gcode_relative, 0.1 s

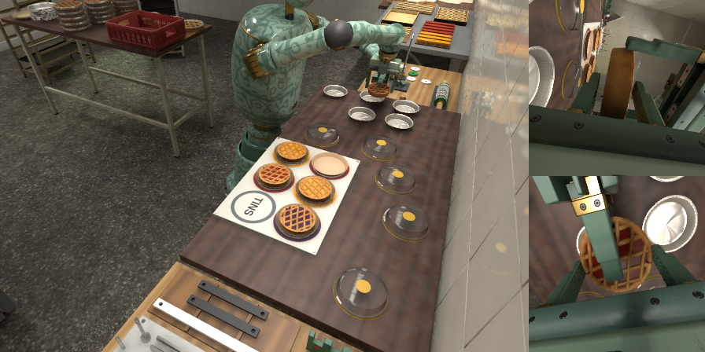R 517 23 149, 0 2 -100, 100 1 0, 91. L 513 26 139, 1 -100 0, -1 0 100, 46. Base. Camera 667 -1345 790, -33 67 -66, 89 45 0

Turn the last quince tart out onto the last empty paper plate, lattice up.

T1 G91 G1 X0.0 Y0.0 Z0.0 A0.0 B0.0 C0.0 S88.0
T2 G91 G1 X0.0 Y15.4 Z0.3
